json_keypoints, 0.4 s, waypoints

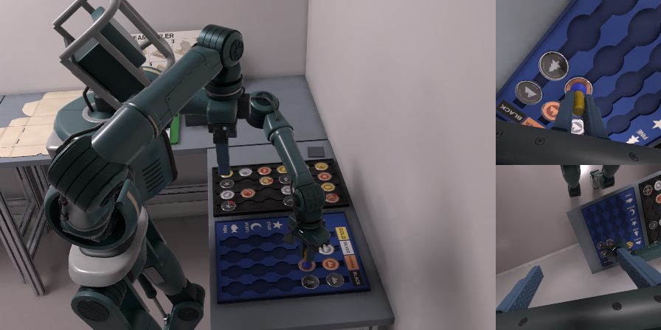R 318 -152 518, 0 0 -100, 0 100 0, 110. L 487 9 54, 1 1 -100, -65 76 0, 15. Base. Camera 437 -905 1059, -9 79 -61, 100 8 -4
{"right": {"points": [318.1, -152.3, 637.6, 318.1, -217.2, 517.6, 318.1, -87.2, 517.6]}, "left": {"points": [486.2, 7.8, 174.3, 475.8, 22.0, 54.3, 498.4, -4.2, 54.3]}, "base": [0.0, 0.0, 0.000]}

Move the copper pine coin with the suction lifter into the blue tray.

{"right": {"points": [318.0, -152.2, 637.3, 318.0, -217.2, 517.3, 318.0, -87.2, 517.3]}, "left": {"points": [483.4, 24.1, 169.6, 479.6, 20.4, 49.3, 492.8, 5.1, 51.0]}}
